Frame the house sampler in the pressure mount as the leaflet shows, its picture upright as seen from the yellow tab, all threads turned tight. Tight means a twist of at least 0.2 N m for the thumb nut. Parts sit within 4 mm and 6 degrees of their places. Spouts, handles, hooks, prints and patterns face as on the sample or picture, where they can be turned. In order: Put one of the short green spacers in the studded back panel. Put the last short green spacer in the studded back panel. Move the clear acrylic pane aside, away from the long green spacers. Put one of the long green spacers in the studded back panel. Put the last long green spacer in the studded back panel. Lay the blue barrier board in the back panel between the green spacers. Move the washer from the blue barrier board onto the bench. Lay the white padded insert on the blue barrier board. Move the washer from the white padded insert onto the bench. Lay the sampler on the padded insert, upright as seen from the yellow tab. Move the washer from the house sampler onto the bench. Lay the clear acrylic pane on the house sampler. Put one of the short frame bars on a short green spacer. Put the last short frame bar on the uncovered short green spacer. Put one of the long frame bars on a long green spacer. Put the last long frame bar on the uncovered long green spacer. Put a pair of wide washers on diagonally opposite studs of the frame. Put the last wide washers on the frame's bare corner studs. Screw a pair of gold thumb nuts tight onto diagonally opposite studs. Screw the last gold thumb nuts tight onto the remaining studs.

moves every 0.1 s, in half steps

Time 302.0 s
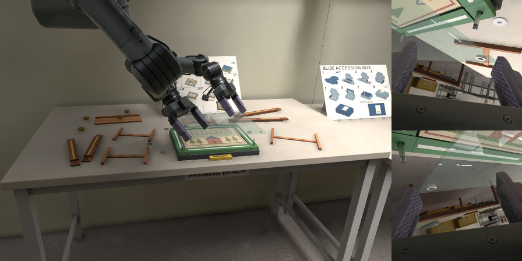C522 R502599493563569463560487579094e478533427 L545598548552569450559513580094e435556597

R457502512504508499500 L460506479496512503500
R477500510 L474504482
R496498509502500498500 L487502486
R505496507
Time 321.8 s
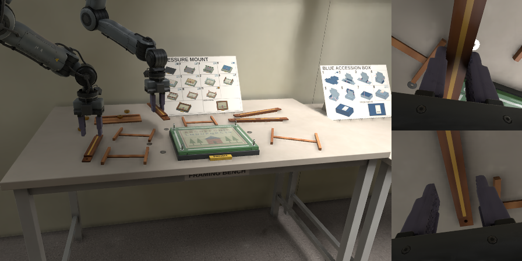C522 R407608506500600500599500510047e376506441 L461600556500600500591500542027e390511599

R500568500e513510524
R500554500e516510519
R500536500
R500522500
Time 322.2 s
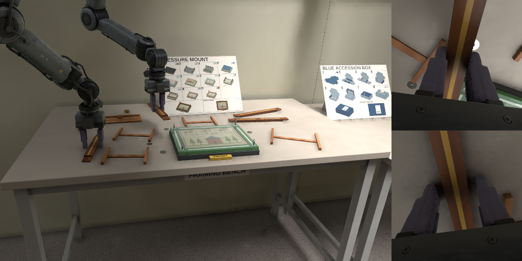C522 R407621506500600500599500510047e379508446 L461600556500600500591500542027e390510599

hold
R500504500500500500460
R500504500500500500460
R500504500500500500460
hold
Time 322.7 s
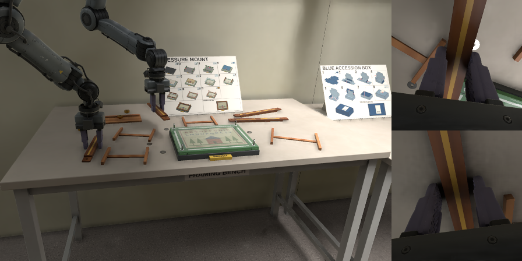C522 R407621506500600500599500510034e379508446 L461600556500600500591500542027e390510599

R500504500500500500460
R500504500
hold
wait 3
R500486500 L514494501
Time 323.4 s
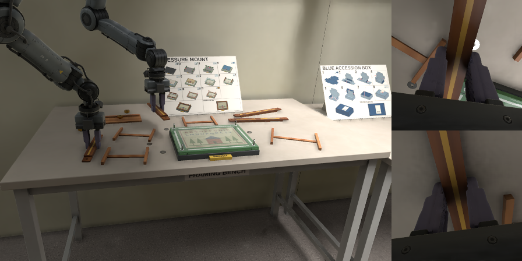C522 R407621506500600500599500510027e379508446 L462600556500600500591500542027e390510599

R502464500 L533490502
R504436499 L553484500498498500500
R508416501e493492465 L567480500
R530414507500496500500e517504470 L577476500500496500500
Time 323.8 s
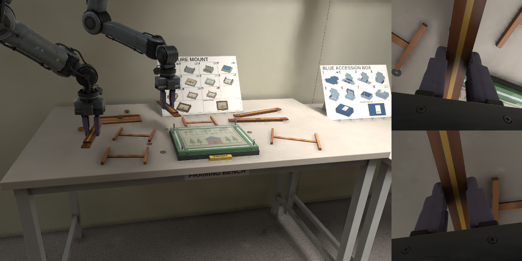C522 R409606506500600500599500511027e377506441 L474596557500600499590501543027e395514591

R557424514500490500500e540518485 L584474503502496500500
R579442520500486500500e557528502 L584474503502496500500
R589458522498486500500e569534512 L582476503500496500500
R594468523500484500500e576532516 L580476504
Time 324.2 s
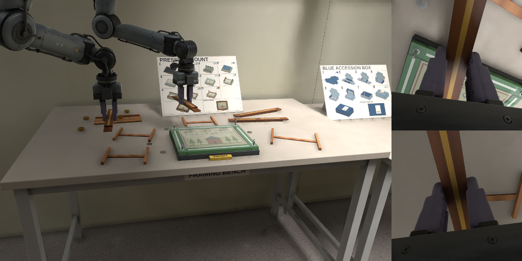C522 R427594511500600500598500521027e388511440 L493591558500600499589501546027e407517582

R596470525500484500500e576528516 L582476503500496500500
R596470523500484500500e577522518 L582476501
R596470523500484500500e571516522 L582476501500496500500
R596472523500484500500e566512525 L580476502
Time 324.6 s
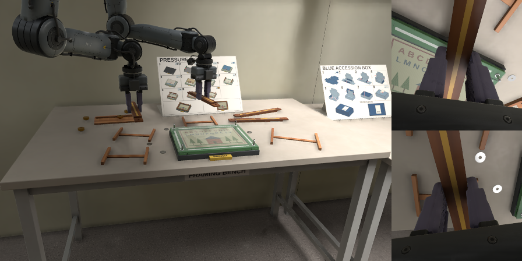C522 R448587516500600500594500533027e405517444 L511585558499600499588501548027e423518576

R596472523500484500500 L580474502502498498500
R596472523500484500500 L582474503502496498500
R594470523500484500500 L580476504500496500500
R594470523500484500500 L578478502500496500500
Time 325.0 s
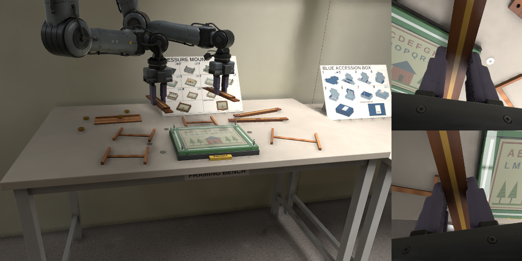C522 R469581521500600500589500545027e418518451 L529580559500600500586500551027e440515574

R589474520500486500500 L571478501
R568480516500490500500 L553482502500498500500
R545486512502492500500 L533490500
R521494504 L514496499
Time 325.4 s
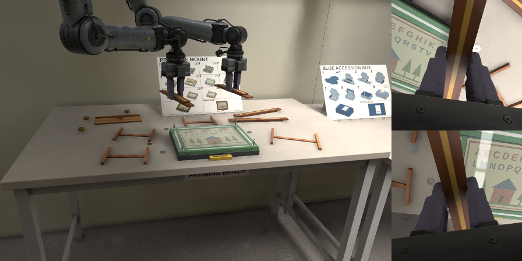C522 R483577525500600501586500552027e426517459 L539577559500600500586501552027e452510574

R504498501
hold
hold
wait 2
B500501496
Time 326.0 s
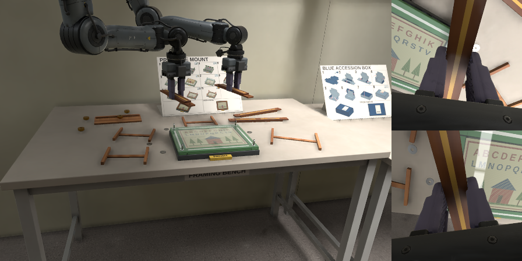C522 R483577525500600501586500552027e426517459 L539577559500600500586500552027e453510574

B500505483
B501511466
B501516451
B501519441
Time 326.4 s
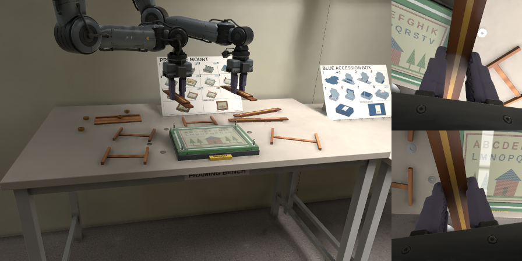C522 R484577521500600501591500541027e421517462 L544577549500600500591500541027e459510574

R500500500498500500500 B502520437
B502519439
B501517446
B501514457
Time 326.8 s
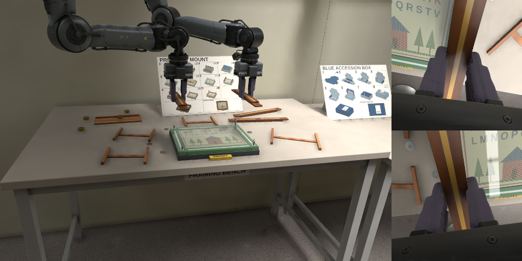C522 R485577515500600500597500524027e413517469 L549577532500600500597500524027e470510571

B501509473
B500503490
hold
hold
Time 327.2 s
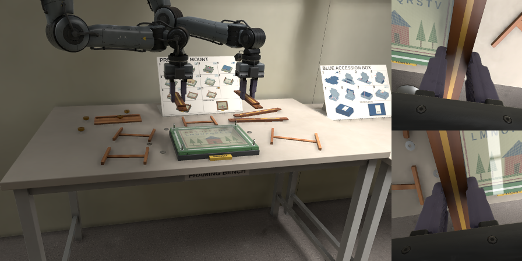C522 R485577514500600500598500521027e411517471 L550577528500600500598500521027e473510571

hold
hold
hold
L500502500
R500510500e500510500 L500510500e500510500
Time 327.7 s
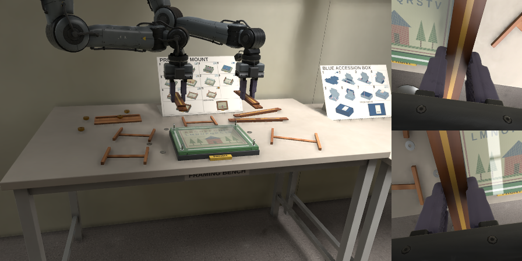C522 R485577514500600500598500521027e411517471 L550577529500600500598500521027e473510571

R500526500e500526500 L500524500e500526500
R500540500e500538500 L500538500e500538500
R500548500e497542505 L500548500e502540502
R500550500e497540505 L500550500e502540502
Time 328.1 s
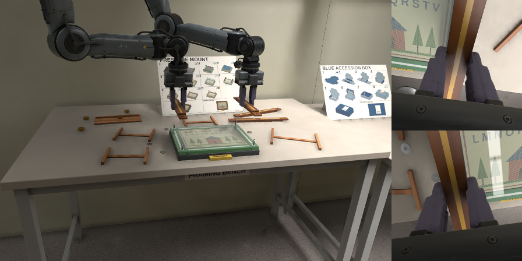C522 R485585514500600500598500521027e411525471 L550585529500600500598500521027e473517571

R500544500e498540502 L500544500e500540500
R500540500e500540500 L500540500e500540500
R500536500e502540498 L500538500e500540500
R500536502e502540498 L500536500e498540498
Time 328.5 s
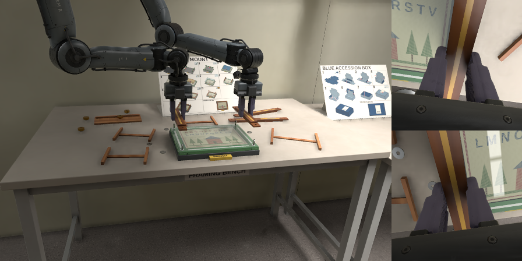C522 R485595514500600500598500521027e411534472 L550595529500600500598500521027e473526571

R500534500e501540496 L500532500e498540498
R500522498e504536491 L500522498e498536498
R500508500 L500510500e498520498
hold
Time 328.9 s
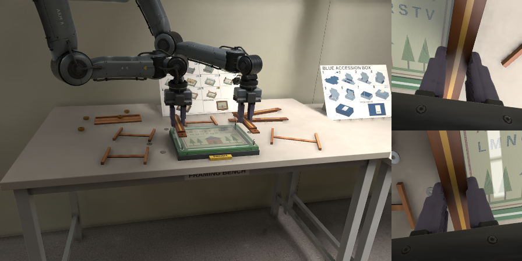C522 R485600514500600500598500521027e411541470 L550600528500600500598500521027e472533571

hold
hold
hold
R500518498 L500516498
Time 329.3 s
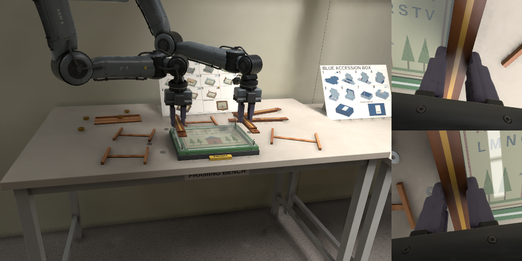C522 R485600514500600500598500521027e411540471 L550600529500600500598500521027e473533571

R499534496500498502500 L500530498500498502500
R497536496 L500532498
R500530498 L502526498
R500526498 L500524500
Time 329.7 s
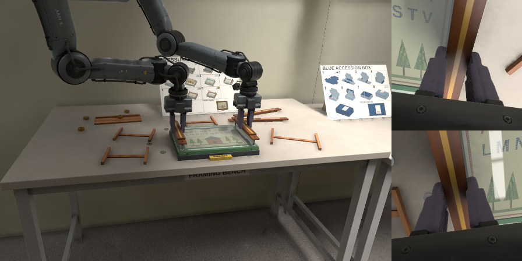C522 R485607514499600500598501522027e409540475 L550606528499600500598501522027e475532571

R500522500 L500520500
R498514500 L498514502
hold
hold
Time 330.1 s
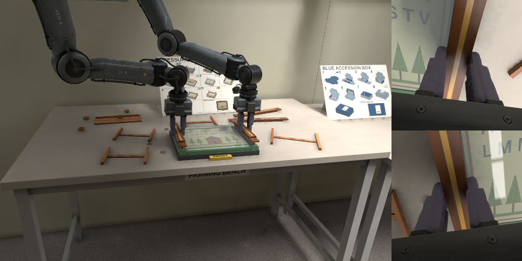C522 R485609514499600500598501522027e408540477 L550609528499600499598501522027e475532571

L498502502504500501500
hold
hold
R498504498502498489500 L501494504502500512500
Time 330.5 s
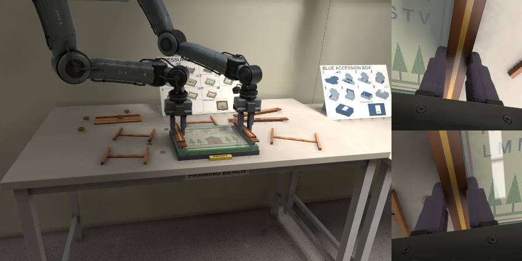C522 R485609514499600500598501522027e408540476 L550609528499600500598501522027e476531571

R497498496505498481500 L501490506502500522500
R495498497504500487500 L503492504501500516500
R497502496 L502500502
R496504499
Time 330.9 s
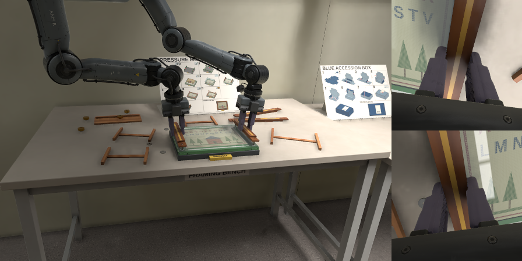C522 R485609514509600503597491521027e402541476 L550608528488599500597512521027e481528567

L502502500
R496504501
R496506501498498502500 L504502497
R498510500496498513500 L502506500502498487500
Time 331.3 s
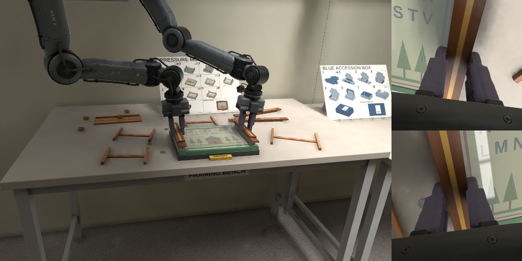C522 R485609514509600502597491521027e403541477 L550609528488599500597512521027e481528567

R498512498496498521500 L500508502504498479500
R500506500497498515500 L498506502503498485500
hold
L500500500500500500500
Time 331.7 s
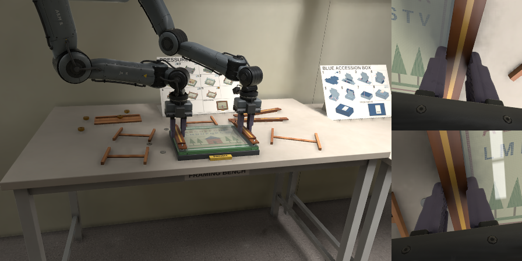C522 R485611514498600500598502522027e409540478 L550610528498600502598501522027e477531571

R500500498500500500500
hold
hold
R498506500 L500508500
R498512498 L502514502
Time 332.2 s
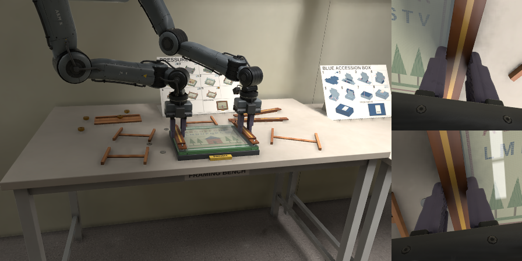C522 R485611514498600500598502522027e408540478 L550610528498600502598502522027e477531571

R498510498
hold
hold
hold
R498502498498498500513 L502500502502500498513
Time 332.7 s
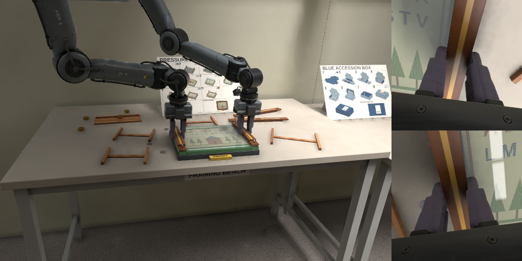C522 R485612514499600500598501522027e408540479 L550612528498600502598502521027e478530570

hold
L502500502500498500500
hold
hold
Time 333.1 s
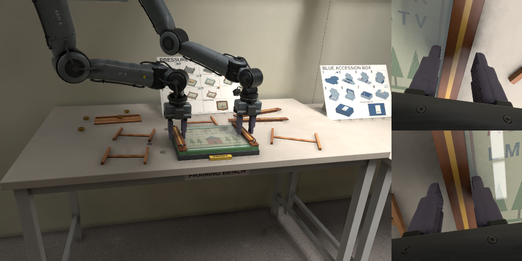C522 R484612513498600500598502522040e408540478 L550612528498600502597502522040e478530571

R504502501500500500500
R504502501 L502498500
hold
hold
R504486501 L502484500
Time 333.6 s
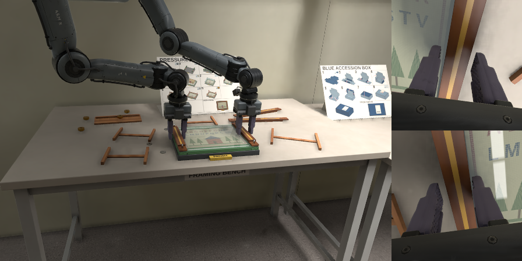C522 R484612514498600500598502522039e408540478 L550612528498600502597501522040e478530571

R506466499 L502466502
R514444485 L507448515500490500500
R525434469 L514440532500478500508
R542442452 L524446555500462498500
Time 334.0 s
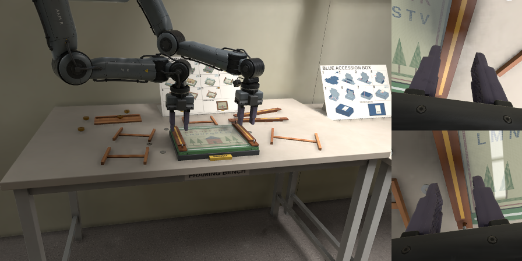C522 R487601510498600500598502522040e412540471 L552601532498600502595501530040e475532571

R555458435 L532460573500450498500
R558470428500500500500 L536470583498444498500
R562472426 L538474583498444498500
R562474426 L536474585500444500500
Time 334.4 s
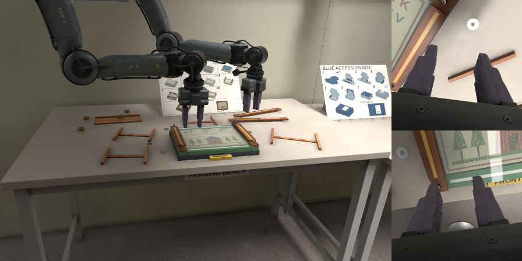C522 R500593495498600500598502522040e419539467 L559593549499600500575501566048e474533575

R562474426 L538472585500444498500
R562474426500500498500 L536474585500444498500
R562474426 L536474583502444500500
R562474428 L538474583502442500500
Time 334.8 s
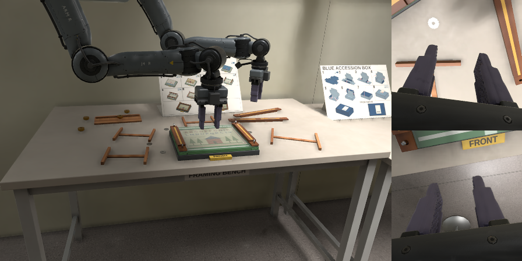C522 R514588478499600500598501522040e428537466 L567587568500600500540500592048e477531579

R562474428 L538474583500444500500
R560474426 L536476583500446500500
R556476431 L532476575500448500500
R545480447 L525480558502460500500
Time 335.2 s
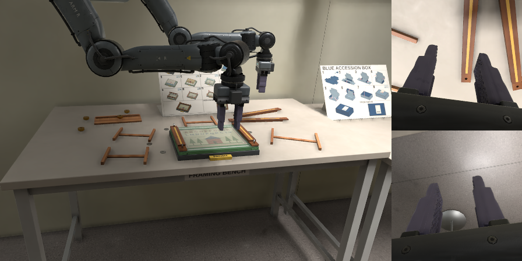C522 R528582462499600500598501522040e440532463 L575582586500600499498501600048e484528584

R528486464 L515488540502474500500
R513494481 L508496519500488500500
L501500506500496500500
R500500500500500498500 L500500500
